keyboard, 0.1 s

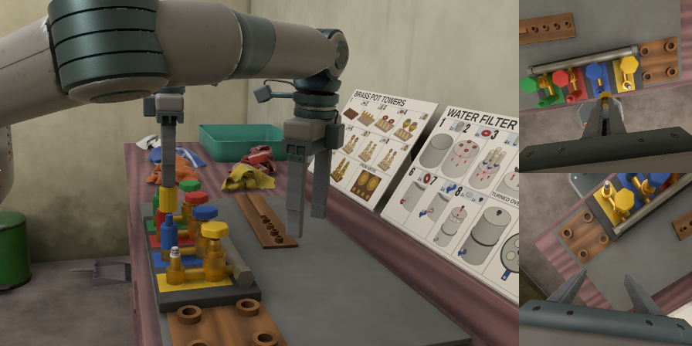R 86 259 719, 0 100 0, 47 0 88, 90. L -167 245 884, -1 100 0, 24 1 -97, 13. Base. Camera 1277, 1 25 97, 100 -4 0

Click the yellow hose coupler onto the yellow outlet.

L> d6 f6 s17 x13
